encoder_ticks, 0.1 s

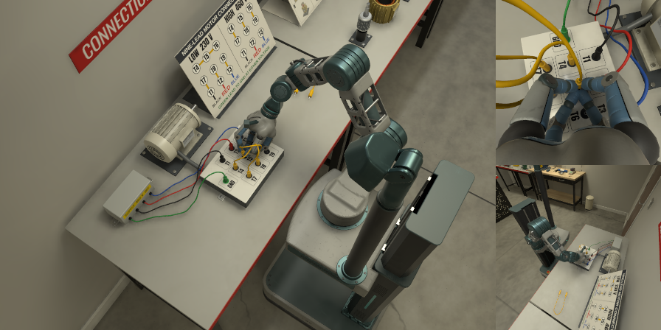R joints 94 -84 31 116 -42 23 70, 431 -22 69, 16 59 -79, 54 -72 -43, 4, tips 0 -14 154, 19 0 155, 0 10 154, -7 0 153. Torso joints 580. Base. Camera -77 613 1539, 29 -36 -89, -83 -56 -5
3123,1088,2395,3373,1576,2305,2843,4,0,-14,154,19,0,155,0,10,154,-7,0,153,580,0,0,2048

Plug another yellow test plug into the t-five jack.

3119,1082,2398,3377,1590,2302,2844,0,0,5,144,-12,0,136,0,-16,135,18,0,134,579,0,0,2048
